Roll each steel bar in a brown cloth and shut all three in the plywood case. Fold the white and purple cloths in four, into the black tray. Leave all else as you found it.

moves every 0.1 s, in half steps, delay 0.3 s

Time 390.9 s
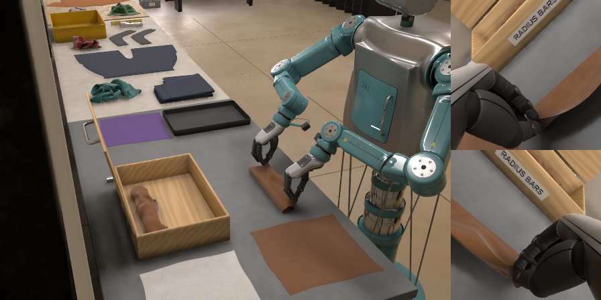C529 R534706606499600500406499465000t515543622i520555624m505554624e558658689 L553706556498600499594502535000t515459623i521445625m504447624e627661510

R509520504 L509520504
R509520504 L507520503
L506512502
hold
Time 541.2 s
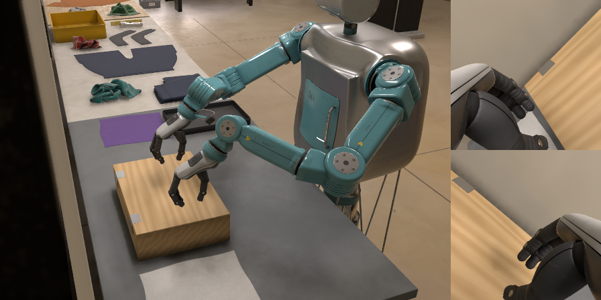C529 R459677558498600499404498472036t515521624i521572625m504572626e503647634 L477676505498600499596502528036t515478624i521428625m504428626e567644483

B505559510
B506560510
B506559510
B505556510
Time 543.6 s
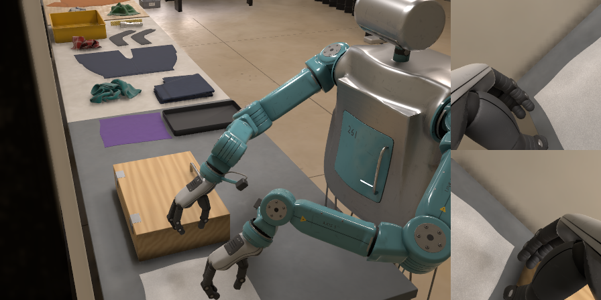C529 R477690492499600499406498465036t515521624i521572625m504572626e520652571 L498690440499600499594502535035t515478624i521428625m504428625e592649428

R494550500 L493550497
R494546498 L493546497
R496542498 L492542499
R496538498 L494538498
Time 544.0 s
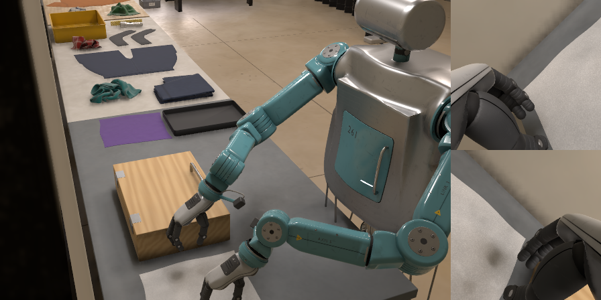C529 R475702492499600500406499466036t515521624i521572625m504572626e523656570 L496702439499600500594501534035t515478624i521428625m504428625e591653432

R496532500 L496532498
R498526499500502500500e502500494 L496526498500500500500
R498524499 L496524498
R498520499 L498520499
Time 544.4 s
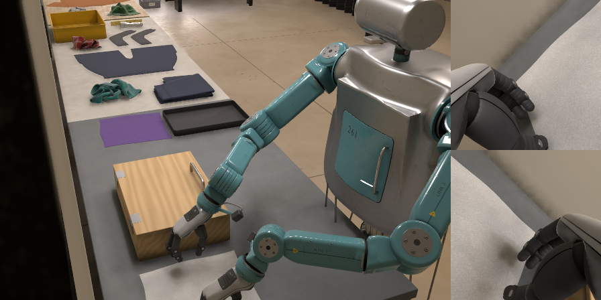C529 R475710491499600500406499466036t515521624i521572625m504572626e525658569 L495710439499600500594501534035t515478624i521428625m504428625e590656435

R500516500 L500516500
R500510500 L500512500
R500508500 L500508500
hold
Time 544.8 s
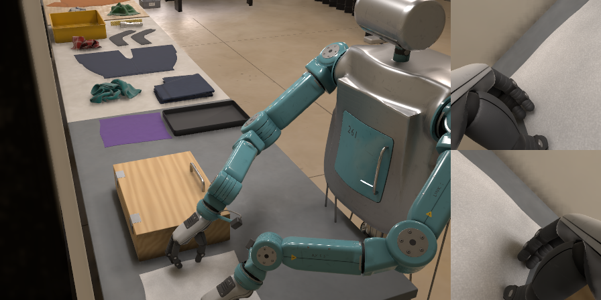C529 R474714491499600500406499467036t515521624i521572625m504572626e525658568 L494714438499600500594501534035t515478624i521428625m504428625e590657436

Lm500499500
Rt500501500 Lt501499500
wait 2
Rt501502500i500498500m500499500 Lt501497500i500501500m500501500
Rt501508499i500495499m500497499 Lt501492498i500505499m500503499
Rt501513497i500492498m500495498 Lt502487498i500508499m500504499
Rt501512497i500492498m500495498 Lt501488498i500508499m500504499
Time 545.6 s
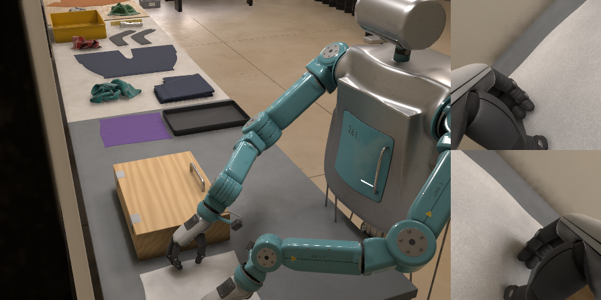C529 R474715491499600499406499467035t515522624i521572625m504572626e526658567 L494715438499600500594501534035t514478624i521428625m504428625e590657437

Rt500505499i500496500m500497500 Lt501493499m500503500
Rt500499501i500500501 Lt500499500i500502500m500502500
hold
Rt500498501 Lt499505502i500498501m500499501
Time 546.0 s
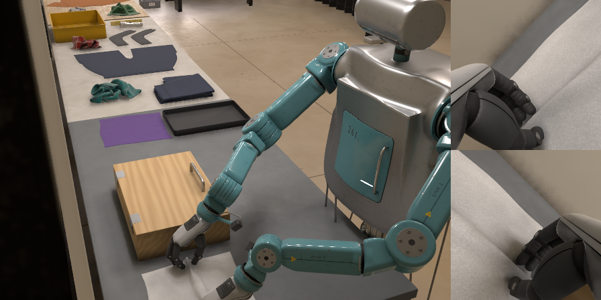C529 R474715491499600500406499467016t516534622i521563624m504566624e526658567 L494715438499600500594501534016t516466622i521436624m504433624e590657437

Rm500499500 Lt499507502i500497501
Rt500498501 Lt499507502i500496501
Rt500502500i500498500m500498500 Lt500504501i500499501m500501501
Rt500503500i500497500m500497500 Lt500503501i500500501
Rt501508498i500494498m500496499 Lt500499500i500501500
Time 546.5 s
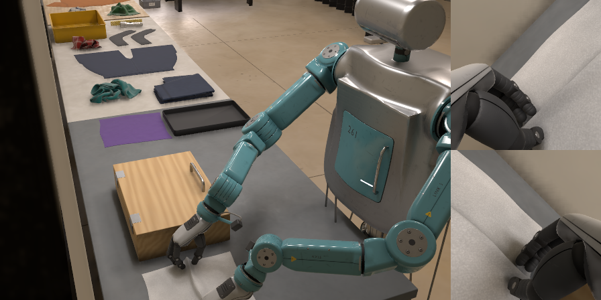C529 R474715491499600499406499467018t516532623i521564625m504566624e526658567 L494715438498600499594502534019t515468623i521436625m504434625e590657437

Rt501510497i500493498m500495499 Lt501492499i500505499m500502499
Rt501511497i500493498m500495499 Lt501486496i500508497m500504498
Rt500507498 Lt501484495i499510497m500505498
Rt500509497i500494498m500496499 Lt501484494i499510496m500506498
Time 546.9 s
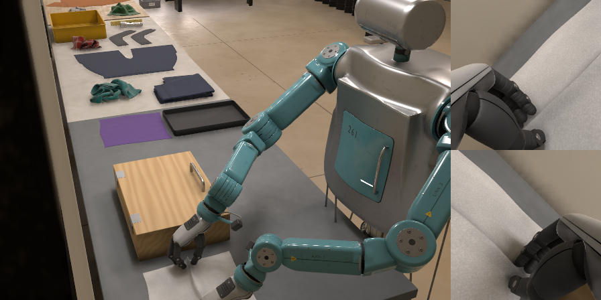C529 R474715491499600499406499467012t516535623i521561624m504563624e526658567 L494715438498600499594502534022t515471624i521435626m504434626e590657437

Rt500507497
Rt500507498 Lt502488495i500509497m500504499
Rt500506498i499494498m500498500 L500502500
Rt500504499i499495499 Lt501489496
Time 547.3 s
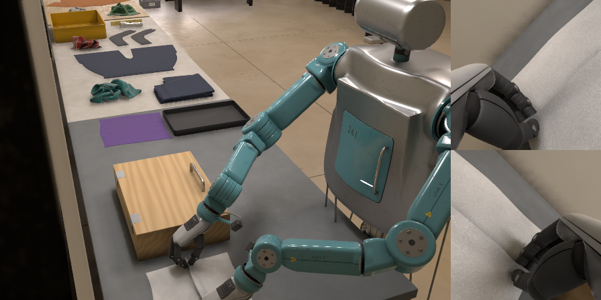C529 R474715491499600500406499467000t517542621i521557623m504558623e526658567 L494715438499600500594501534001t516457621i520443623m504440623e590657437

Rt500503499i499495499m500499500 Lt501491497i500508498
Rt500501500i500497500m500500501 Lt500494498i500506499m500500501
Rt500499501i500498500m500501501 Lt500496499i499505499m500499501
Rt499498501i500499500 Lt499499500i499503499m500499501
Rt499497501m500501501 Lt499500501i500502500m500498501
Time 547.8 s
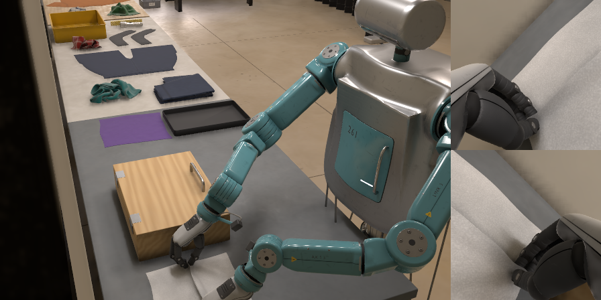C529 R474715491499600499406499467000t516542622i521556624m504556624e526658567 L494715438499600500594501534000t517457621i521443624m504443623e590657437

Rt499497501i500501501 Lt499502501i500501500
Rt500497501 Lt500503501i500500501m500498501
Rt500497501 Li500499501
Rt500501500i500499500m500499500 Lt500499500i500501500m500500501
Rt501508498i500495498m500497499 Lt501492497i500505498m500503499
Rt501514495i500491496m500495498 Lt501486495i500509497m500505499
Rt501514495i500491496 Lm500504498
hold
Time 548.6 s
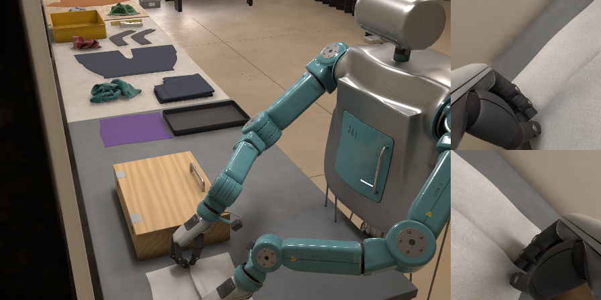C529 R474715491499600499406499467001t516540623i521555624m504556624e526658567 L494715438499600500594502534001t516459623i521444624m504442624e590657437

Ri499491497 Lt501487495m500502499
Rm500497499 Li499509497
hold
Rt501513495
Ri499490496m500497499 Li499510496
R500498500 L500500500
R500492500 L500496500
R498486499 L501488498
R498480499 L500480500e500488489
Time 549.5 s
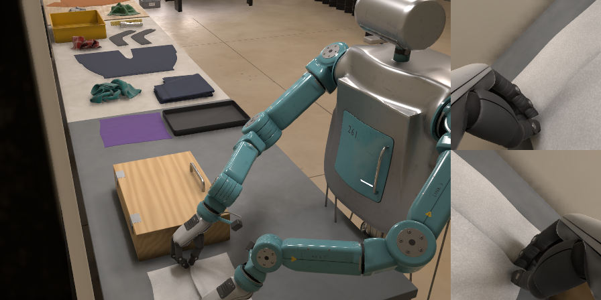C529 R474715491499600499406499467000t516541623i521555624m504553624e526658567 L494715439499600500594501534000t516458623i521444625m504446623e590657437

R500472500 L500472500
R500466500 L500466500
R502458501 L500458500
R502452501499500502500 L502452501499500502500
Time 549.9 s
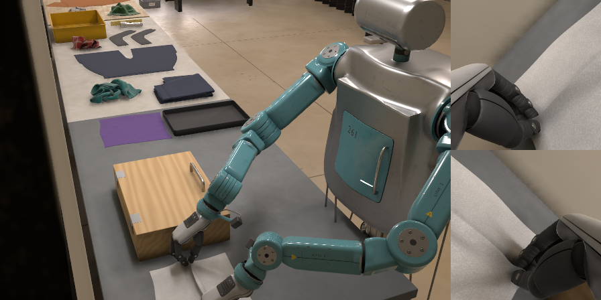C529 R474712491499600500406499467000t516542623i521555624m504553624e525657568 L494712438499600499594501534000t516458623i521444625m504446623e590655435

R502448501 L502446501
R502444501499500502500 L502442501499500502500
R502442501 L502442501
R502444501499500502500 L504446502499500502500
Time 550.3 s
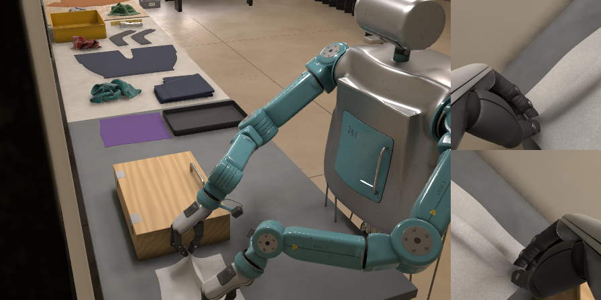C529 R475704491498600499406498467000t516542623i521555624m504553624e523656569 L495704439498600499594502534000t516458623i521444625m504446623e590653433

R504448502499500502500e485480505 L504448502
R506448502500500504500e485480505 L504448500498500504500
R507448503500500504500e490484504 L506448500498500506500
R508448501498500504500e491486505 L507448503498500506500
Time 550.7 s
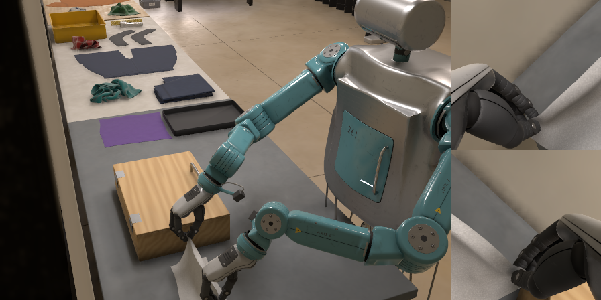C529 R475691491496600498406496467000t516542623i521555624m504553624e520652571 L495691439496600498594504534000t516458623i521444625m504446623e591649429

R509450504498500506500e491486505 L509450504498500504500
R511450505498500506500e491486505 L511450505498502504500
R513450505498500504500 L513448505500500504500
R516450504498500504500 L516448504500500504500
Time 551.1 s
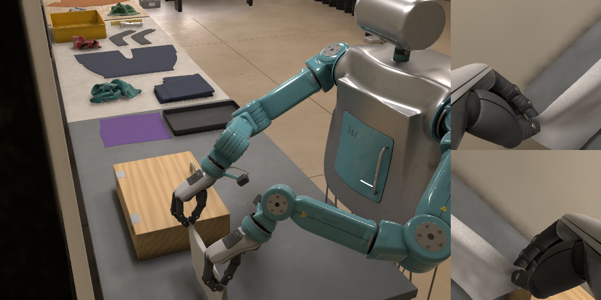C529 R477679492493600497406492467000t516542623i521555624m504553624e518648572 L496679439493600497594508534000t516458623i521444625m504446623e592646426

R516448504500500504500 L516450504498500504500e507480483
R516448504500500506500 L516450504498500506500e506478485
R517448505498500506500 L517448505498500506500
R518448508498500504500 L518448508498500504500
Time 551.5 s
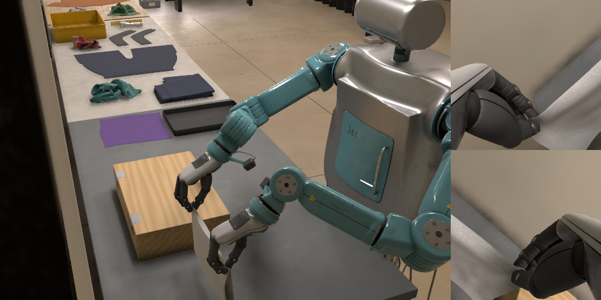C529 R479670493490599496406489467000t516542623i521555624m504553624e516646573 L499670440490599497594511534000t516458623i521444625m504446623e593644424

R520448509498500504500 L520448509498500504500
R519450506498500504500 L519450506498500504500
R514468504 L514468504
hold
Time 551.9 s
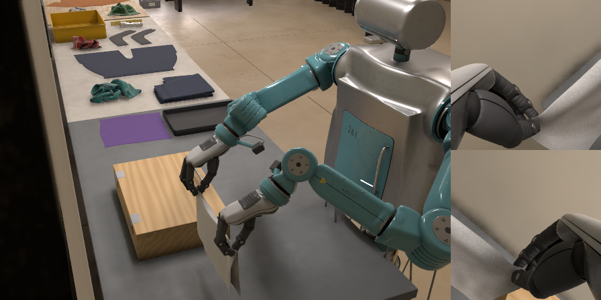C529 R482659494486599495407485467000t516542623i521555624m504553624e515643573 L502659441486599495593515533000t516458623i521444625m504446623e594640422

L500500500500500500500
hold
L500500500
hold
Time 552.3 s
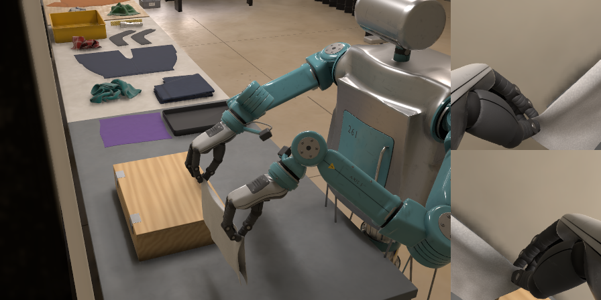C529 R485652495484599494407483467000t516542623i521555624m504553624e514641572 L505652442484599494593517533000t516458623i521444625m504446623e595637420

hold
hold
hold
hold
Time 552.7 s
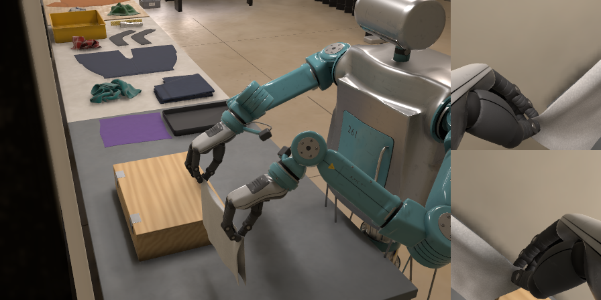C529 R485652495484599494407483467000t516542623i521555624m504553624e514641572 L505652442484599494593517533000t516458623i521444625m504446623e595637420

hold
hold
hold
hold
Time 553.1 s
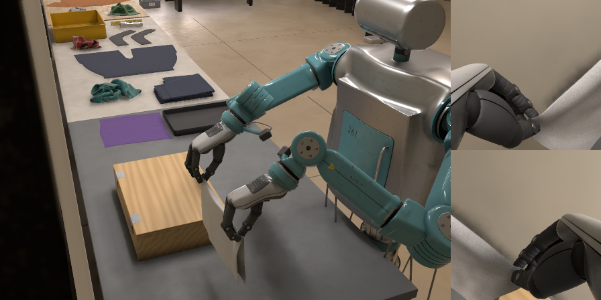C529 R485652495484599494407483467000t516542623i521555624m504553624e514641572 L505652442484599494593517533000t516458623i521444625m504446623e595637420

hold
hold
hold
hold
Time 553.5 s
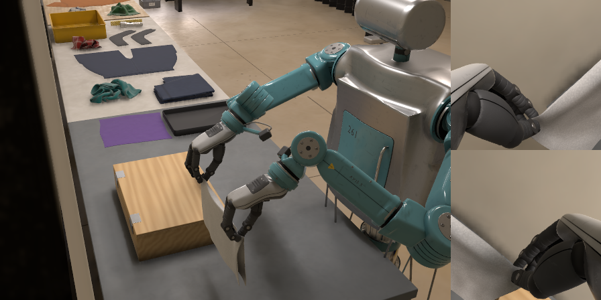C529 R485652495484599494407483467000t516542623i521555624m504553624e514641572 L505652442484599494593517533000t516458623i521444625m504446623e595637420

B499497500
B497491499
R499500502499500502500 B495484499
B494477498
B492471497
R499500502 B489464497
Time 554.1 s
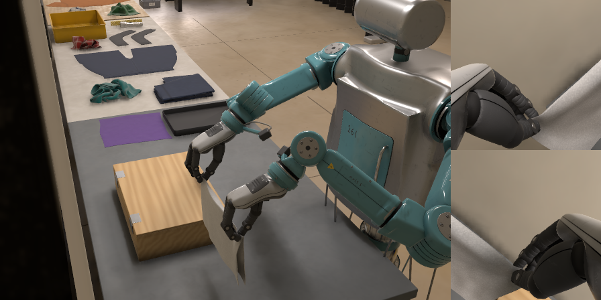C529 R485652497484599494407483467000t516542623i521555624m504553624e514641576 L505652445484599494593517533000t516458623i521444625m504446623e594637424

B487458497
L500498504 B486453496
B485449496
B484445495
